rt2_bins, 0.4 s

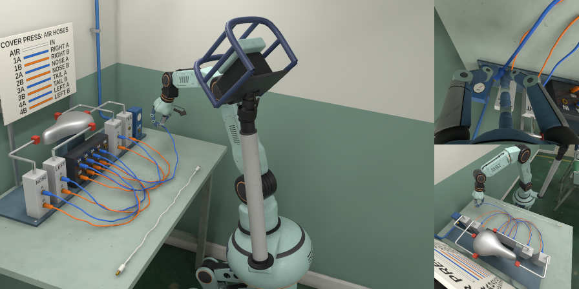R 497 -272 153, 32 -15 -94, 38 92 -2, 7, tips 0 -25 146, 2 0 145, -8 1 147. Base. Camera -206 1296 919, 23 -87 -44, -95 -30 10

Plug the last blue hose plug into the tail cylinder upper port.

0 172 141 113 130 127 186 216 128 129 127 127 128 126 130 127 126 128 128 128
